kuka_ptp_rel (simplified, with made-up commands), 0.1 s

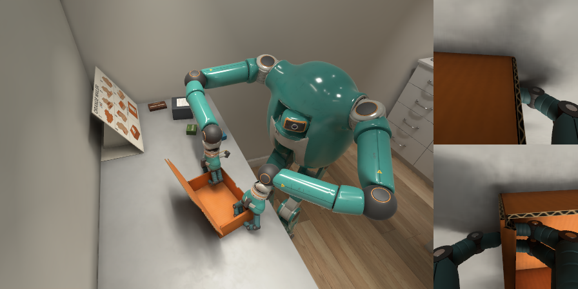R joints 92 49 -80 100 82 -74 -11, 490 -88 16, 9 7 -99, 11 99 8, 6, tips 0 -13 125, 12 11 128, -12 11 128. L joints 81 54 -72 109 58 -75 -21, 518 131 3, 36 -4 -93, 12 99 0, 5, tips 0 13 127, 12 -9 125, -12 -8 128. Torso joints 454. Base. Camera 906 429 831, -48 -56 -68, -77 64 2

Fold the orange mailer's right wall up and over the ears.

R: PTP_REL {A1 0.00, A2 0.07, A3 0.00, A4 0.22, A5 -0.06, A6 -0.01, A7 0.16}
R: GRIP(0.0)
R: SET_thumb({thumb_x 0.0, thumb_y -1.6, thumb_z 1.4})
L: PTP_REL {A1 0.44, A2 0.35, A3 0.39, A4 0.56, A5 0.59, A6 -0.57, A7 0.05}
L: GRIP(0.0)
L: SET_thumb({thumb_x 0.0, thumb_y 4.0, thumb_z 2.0})
L: SET_index({index_x 0.0, index_y -1.0, index_z -1.0})
L: SET_middle({middle_x 0.0, middle_y -3.0, middle_z 1.0})
